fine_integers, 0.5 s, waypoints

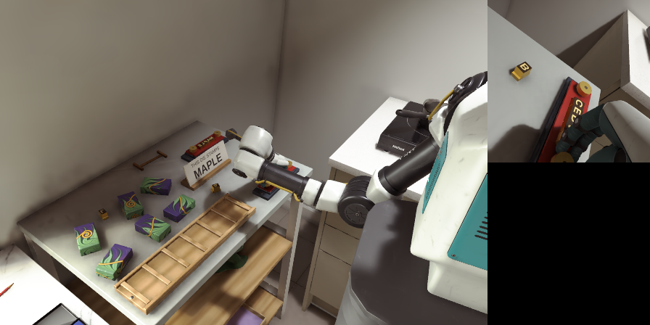R 462 -353 906, 2 2 -100, -23 -97 -3, 18, tips 15 30 124, 24 63 125, 6 62 125, -10 43 56, -22 42 51. Base. Camera 144 562 1654, 33 -75 -58, -90 -43 4
46219,-35278,90591,-30941,3635,-288,1812,1533,2957,12399,2417,6304,12529,600,6233,12516,-1036,4251,5602,-2182,4158,5065,0,0,0

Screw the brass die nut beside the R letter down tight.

46276,-35313,90661,-29751,9633,-328,327,1678,4142,12114,2299,5657,12309,604,5824,12306,-1065,4276,5573,-2143,4158,5057,19,-50,1
